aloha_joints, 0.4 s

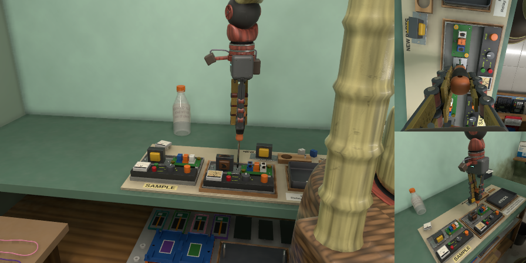R joints -11 15 37 94 0 35 115, 555 101 1057, 0 0 -100, -97 24 0, 25. Torso joints 395. Base. Camera -277 392 1375, 91 -19 -37, -21 -98 -1
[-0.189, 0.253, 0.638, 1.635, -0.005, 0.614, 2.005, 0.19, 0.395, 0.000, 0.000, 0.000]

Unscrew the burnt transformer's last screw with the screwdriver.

[-0.193, 0.256, 0.641, 1.633, -0.012, 0.609, 2.794, 0.12, 0.395, 0.000, 0.000, 0.000]
